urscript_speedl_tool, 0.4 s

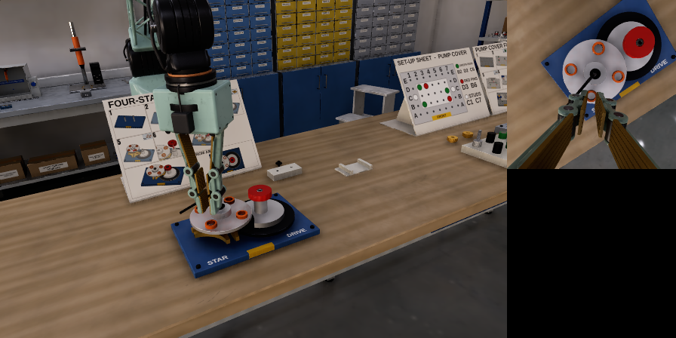R -115 366 631, 1 100 1, 95 0 -31, 16. Camera 494, -3 43 90, 100 6 0

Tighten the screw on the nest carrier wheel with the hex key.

speedl(in_tool([0.146, -0.081, 0.002, 0.00, 0.00, 0.00]), a=5)
rq_move(232)
